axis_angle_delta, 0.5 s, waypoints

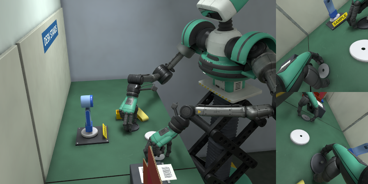R 525 -17 17, -1 0 -100, 68 73 -1, 73, tips 15 2 124, 24 90 125, 6 90 125, -10 43 56, -22 41 51. L 512 241 14, 1 0 -100, -98 20 -1, 57, tips 15 -10 124, 23 -83 125, 6 -83 125, -10 -40 66, -22 -39 60. Base. Camera 916 1002 666, -35 -85 -40, -92 39 -1

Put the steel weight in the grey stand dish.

right position: -1.1 -3.4 5.0; rotation: -0.07 -0.05 -1.00 5.9; gripper: 8.9; thumb: 0.0 -0.7 0.0; index: 0.0 0.9 0.0; middle: 0.0 0.9 0.0; ring: 0.0 -0.2 0.5; little: 0.0 -0.2 0.5
left position: 0.0 0.0 -0.2; gripper: 5.8; thumb: 0.0 0.0 0.0; index: 0.0 0.0 0.0; middle: 0.0 0.0 0.0; ring: 0.0 0.0 -0.1; little: 0.0 0.0 0.0
base: 0.0 0.0 0.0
